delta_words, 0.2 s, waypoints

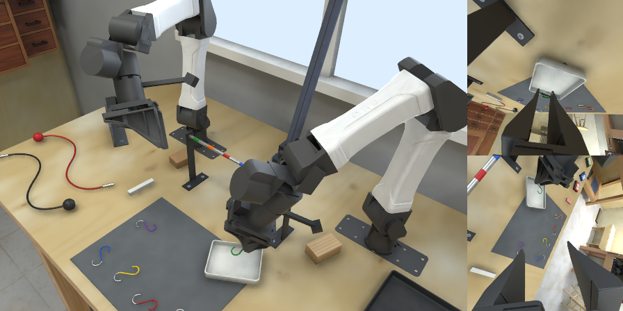R -145 449 619, 21 77 -60, 7 -63 -77, 75. L 37 619 492, -52 84 12, -6 10 -99, 21. Camera 1516, 0 61 79, 100 -1 0

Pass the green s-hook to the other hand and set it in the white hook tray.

R right 0 L left 3 down 10 near 6 tipnear 3 cw 2 tipleft 1 close 10
